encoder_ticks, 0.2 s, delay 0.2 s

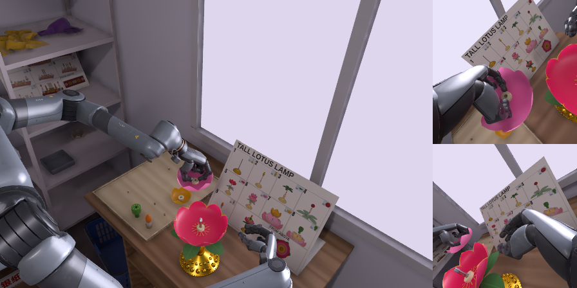R joints 20 36 11 65 108 -76 -2, 603 -316 187, -10 96 -24, 99 10 0, 12, tips 17 32 123, 25 61 124, 6 61 124, -13 40 67. L joints 67 34 -73 96 45 -65 69, 609 -53 202, -9 -7 -99, -97 24 7, 8, tips 17 -29 108, 25 -61 109, 6 -45 64, -13 -42 57. Torso joints 761. Base. Camera 66 -761 1034, 53 60 -60, 77 -64 5
2273,2461,2168,2790,3276,1184,2028,12,17,32,123,25,61,124,6,61,124,-13,40,67,2808,2440,1214,3138,2564,1308,2831,8,17,-29,108,25,-61,109,6,-45,64,-13,-42,57,761,0,0,2048

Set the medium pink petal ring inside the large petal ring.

2273,2461,2168,2790,3276,1184,2028,12,17,32,123,24,61,125,6,61,125,-13,40,66,2868,2327,1213,3149,2578,1197,2922,0,18,-36,105,24,-55,106,6,-45,64,-13,-41,57,761,0,0,2048
